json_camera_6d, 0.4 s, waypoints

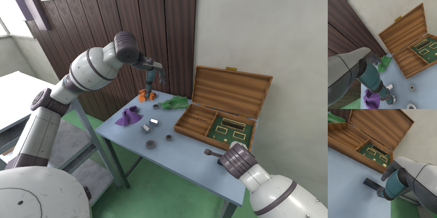R 312 245 700, 13 73 67, 59 -61 54, 17, tips 22 31 153, 23 84 155, 9 54 93. L -39 -104 750, 8 79 61, -52 56 -65, 119, tips 22 14 152, 30 -130 154, 6 -130 154. Base. Camera 1554, -8 -79 -61
{"right": {"position": [0.312, 0.245, 0.700], "rotation": [-0.797, -0.325, 0.509, 0.589, -0.605, 0.536], "gripper": 0.017, "thumb": [0.022, 0.031, 0.153], "index": [0.023, 0.084, 0.155], "middle": [0.009, 0.054, 0.093]}, "left": {"position": [-0.039, -0.104, 0.750], "rotation": [0.853, 0.267, -0.448, -0.516, 0.556, -0.651], "gripper": 0.119, "thumb": [0.022, 0.014, 0.152], "index": [0.030, -0.130, 0.154], "middle": [0.006, -0.130, 0.154]}, "base": [0.000, 0.000, 0.000]}

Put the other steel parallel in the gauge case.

{"right": {"position": [0.313, 0.266, 0.716], "rotation": [-0.777, -0.343, 0.528, 0.615, -0.594, 0.519], "gripper": 0.017, "thumb": [0.022, 0.031, 0.153], "index": [0.023, 0.084, 0.155], "middle": [0.009, 0.054, 0.093]}, "left": {"position": [-0.039, -0.104, 0.750], "rotation": [0.853, 0.267, -0.448, -0.516, 0.556, -0.651], "gripper": 0.119, "thumb": [0.022, 0.014, 0.152], "index": [0.030, -0.130, 0.154], "middle": [0.006, -0.130, 0.154]}, "base": [0.000, 0.000, 0.000]}
